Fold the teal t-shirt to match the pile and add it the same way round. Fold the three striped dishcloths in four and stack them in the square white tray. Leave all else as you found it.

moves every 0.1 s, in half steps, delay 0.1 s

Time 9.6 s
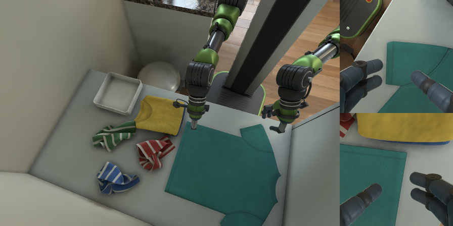C568 R516682314500600500511500599035t500473645i512525647m488525647e554620411 L594682310500600500520500402035t500527645i512475647m488475647e660622379

R502558502e500558498 L502556502e500558500
R502556502e500558498 L502556502e500558500
R502556502e500558498 L502556502e500558500
R500554502e500558498 L500556502e500558500
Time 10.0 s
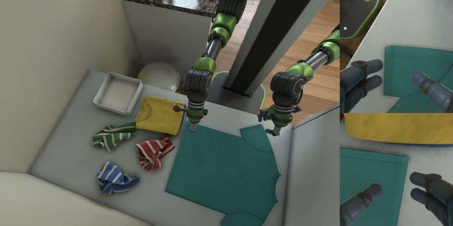C568 R516692314500600500511500599035t500473645i512525647m488525647e554629411 L594692310500600500520500402035t500527645i512475647m488475647e660631379

R500552502e500558498 L500552502e500558500
R500542502e500556500 L500542502e500556500
Re500540500 Le500540500
hold
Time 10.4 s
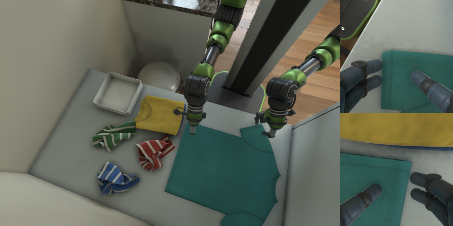C568 R516700314500600500511500599035t500473645i512525647m488525647e554638411 L594700310500600500520500402035t500527645i512475647m488475647e660640379

hold
hold
hold
R502504500 L502504500
R500506498 L500508500
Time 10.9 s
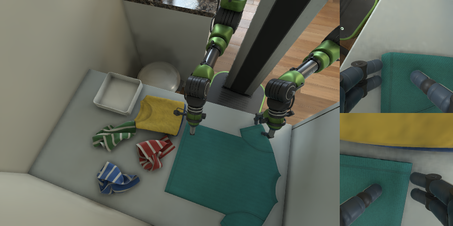C568 R516702315500600500511500599035t500473645i512525647m488525647e554641411 L594702310500600500520500402035t500527645i512475647m488475647e660643379

R500510498 L500510500
R500510500 L500512502
R502512500 L502512502
R502510500 L502510502
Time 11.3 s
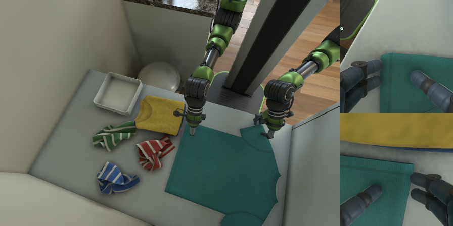C568 R516703314500600500511500599035t500473645i512525647m488525647e554641410 L594703310500600500520500402035t500527645i512475647m488475647e660643379

hold
R500504500
hold
hold
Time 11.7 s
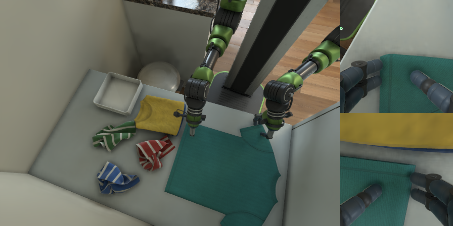C568 R516704314500600500511500599035t500473645i512525647m488525647e554641410 L594704310500600500520500402035t500527645i512475647m488475647e660643379

hold
R502502502 L500504502
Rt500500501 L500506502
R502504502
Lt500501501
hold
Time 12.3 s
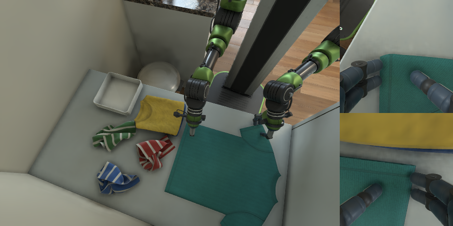C568 R516705314500600499511501599035t500473646i512525647m488525647e554641410 L594705310500600500520500402035t500527645i512475647m488475647e660643379

Li500499500
Rt500499500
hold
Rt500501500 Lt500499500
Rt500505499i500496499m500496499 Lt500495499i500504499m500504499
Rt500510497i500493498m500493498 Lt500490497i500508498m500507498
Rt500513496i500490497m500490497 Lt500488497i500510498m500509498
